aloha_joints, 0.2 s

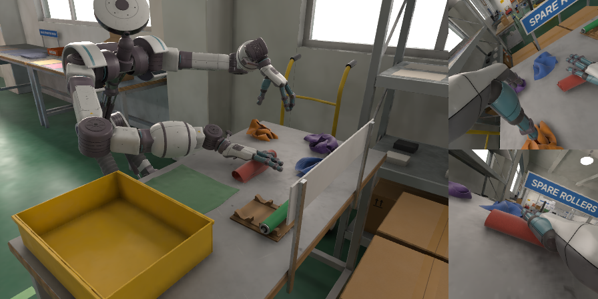R joints 100 29 -88 93 6 -57 95, 908 32 814, 46 21 -86, 89 -5 46, 34, tips 73 128 91, 38 177 119, 7 189 126. L joints 111 52 -65 102 59 -85 50, 823 263 1043, -1 0 -100, -100 -7 1, 119, tips 22 14 152, 30 -130 154, 6 -130 154. Torso joints 370. Base. Camera 1516 -961 1465, -56 71 -42, 78 62 1
[1.945, 0.905, -1.130, 1.786, 1.025, -1.475, 0.866, 1.00, 0.022, 0.014, 0.152, 0.030, -0.130, 0.154, 0.006, -0.130, 0.154, 1.753, 0.504, -1.535, 1.626, 0.098, -0.989, 1.661, 0.29, 0.073, 0.128, 0.091, 0.038, 0.177, 0.119, 0.007, 0.189, 0.126, 0.370, 0.000, 0.000, 0.000]

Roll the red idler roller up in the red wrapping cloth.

[1.944, 0.905, -1.130, 1.785, 1.025, -1.474, 0.866, 1.00, 0.022, 0.014, 0.152, 0.030, -0.130, 0.154, 0.006, -0.130, 0.154, 1.758, 0.489, -1.535, 1.588, 0.103, -0.967, 1.654, 0.29, 0.072, 0.128, 0.092, 0.038, 0.177, 0.119, 0.006, 0.190, 0.125, 0.370, 0.000, 0.000, 0.000]
